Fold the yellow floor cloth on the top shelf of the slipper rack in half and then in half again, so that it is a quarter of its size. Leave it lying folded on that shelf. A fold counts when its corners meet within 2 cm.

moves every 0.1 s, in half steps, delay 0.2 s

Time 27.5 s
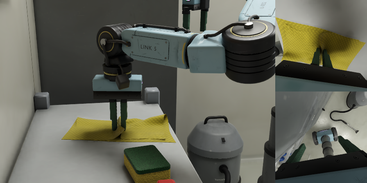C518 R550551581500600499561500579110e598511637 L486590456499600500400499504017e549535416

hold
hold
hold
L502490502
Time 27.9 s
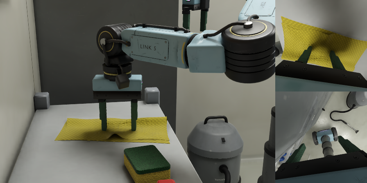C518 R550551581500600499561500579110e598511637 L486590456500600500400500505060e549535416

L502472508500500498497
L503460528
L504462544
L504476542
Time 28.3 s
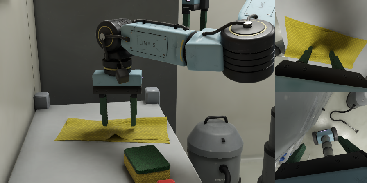C518 R550551581500600499561500579110e598511637 L487585459500600500400500505057e548534416

L501490530502498500500
L501496514
hold
L500500500
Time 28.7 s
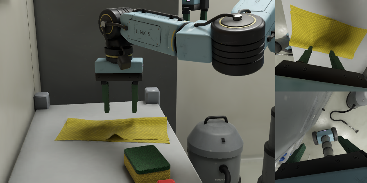C518 R550551581500600499561500579110e598511637 L487581466500600500400500504057e544532417

hold
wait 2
L494510502500502500500
L482530503500506500500
L478538501500506500500
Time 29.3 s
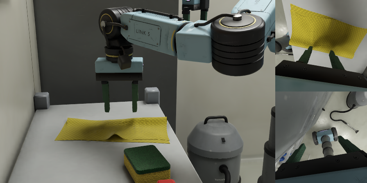C518 R550551581500600499561500579110e598511637 L487581466500600501400500504057e544531417

L488534500
L498526500
L502518500
L500512500500500500500
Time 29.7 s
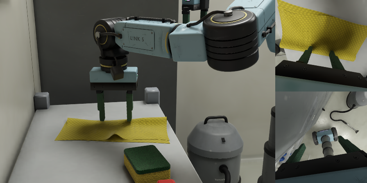C518 R550551581500600499561500579110e598511637 L484588466501600500400501507057e541530418

L502512500
hold
L502510498
L502510498500500498490
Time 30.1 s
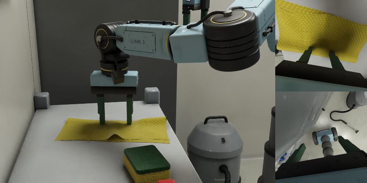C518 R550551581500600499561500579110e598511637 L484590466499600500400499507057e541530418

L502508498500500498490
L502508498500500498490
L502508498500500498490
L502510498500500498490
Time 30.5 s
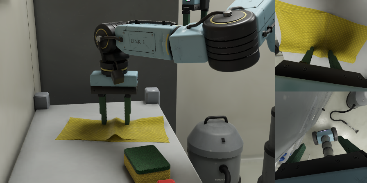C518 R550551581500600499561500579110e598511637 L484590466500600500400500507039e541530418

L502508498500500498490
L504508498500500498490
L504508498500500498490
L504510498500500498490
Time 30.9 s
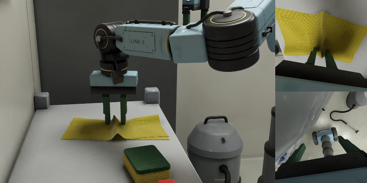C518 R550551581500600499561500579110e598511637 L484590466500600500400500507020e541530418

L502510500500500498491
L502508498500500498495
L502508498500498498495
hold
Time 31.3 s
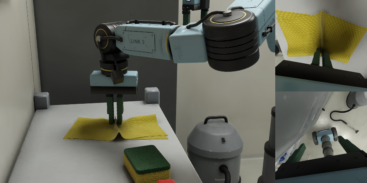C518 R550551581500600499561500579110e598511637 L484590466500600500400500508003e541530418

hold
hold
L502510498
hold
L502508498
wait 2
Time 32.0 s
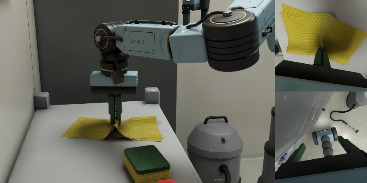C518 R550551581500600499561500579110e598511637 L484590466500600500400500507002e541530418

hold
L502510498
hold
hold
L502508498
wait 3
L502510498
hold
hold
L502508498
hold
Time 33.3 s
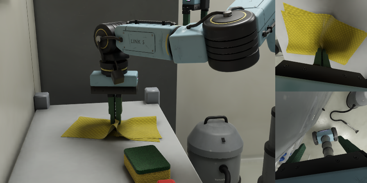C518 R550551581500600499561500579110e598511637 L484590466500600500400500507002e541530418

hold
hold
L502510498
hold
hold
L502508498
hold
hold
hold
L502510498
hold
hold
L502508498
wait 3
L502510498
hold
hold
L502508498
hold
hold
L502502498
L502498498500500498540
L500498500500500500540
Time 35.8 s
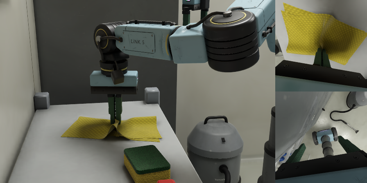C518 R550551581500600499561500579110e598511637 L484590466500600500400500507002e541531418

L500498500500500500534
hold
hold
hold
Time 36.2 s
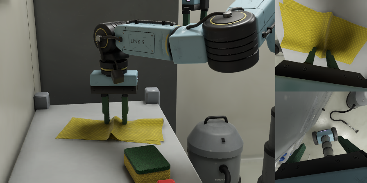C518 R550551581500600499561500579110e598511637 L484589466500600500400500507046e542531418

L500500498
L501496480500504500500
L500494458500508500500
L500494450
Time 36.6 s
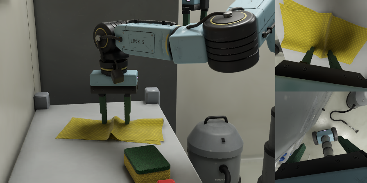C518 R550551581500600499561500579110e598510637 L484589464500600500400500508046e543531418

L500496456
L499498476498500500500
L498500492
hold
